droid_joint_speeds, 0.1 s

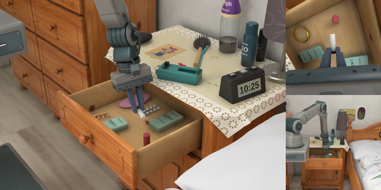R joints -55 67 6 97 -62 16 -46, 358 444 116, 21 5 -98, -28 -95 -11, 12. Torso joints 487. Camera 1152 -147 734, -69 53 -50, 62 78 -2

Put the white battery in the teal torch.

[0.18, -0.11, 0.20, -0.11, 0.57, 0.30, 0.39, 1.00, 0.000]
